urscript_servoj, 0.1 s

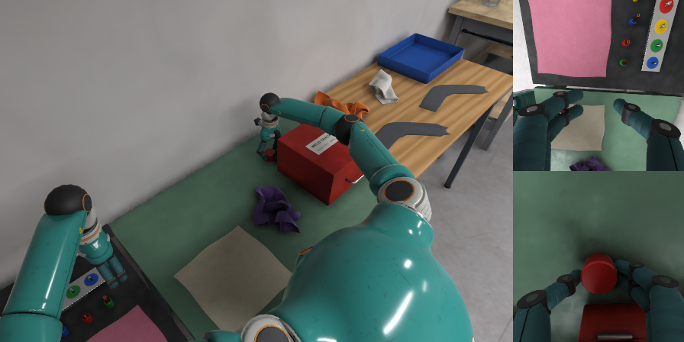R joints 91 58 -64 53 -94 87 -75, 635 -367 26, 0 -1 -100, -1 -100 1, 40, tips 0 -29 146, 12 29 147, -12 28 146. L joints 131 93 -94 106 -67 95 39, 449 335 238, -1 -1 -100, 100 0 -1, 39, tips 0 29 146, 12 -28 147, -12 -28 147. Torso joints 425. Base. Camera -81 366 948, 52 -48 -70, -69 -72 -2
servoj([1.5801, 1.0046, -1.1208, 0.9221, -1.6429, 1.5190, -1.3049]) # right
rq_move(175) # right
set_thumb([0.000, -0.029, 0.146]) # right
set_index([0.012, 0.029, 0.147]) # right
set_middle([-0.012, 0.028, 0.146]) # right
servoj([2.2868, 1.6173, -1.6328, 1.8421, -1.1696, 1.6526, 0.6832]) # left
rq_move(175) # left
set_thumb([0.000, 0.029, 0.146]) # left
set_index([0.012, -0.028, 0.147]) # left
set_middle([-0.012, -0.028, 0.147]) # left
set_torso([0.425])
set_base([0.000, 0.000, 0.0000])

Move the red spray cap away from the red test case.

rq_move(208) # right
set_thumb([0.000, -0.029, 0.145]) # right
set_index([0.012, 0.028, 0.146]) # right
set_middle([-0.012, 0.023, 0.146]) # right
rq_move(174) # left
set_base([0.000, 0.000, 0.0001])
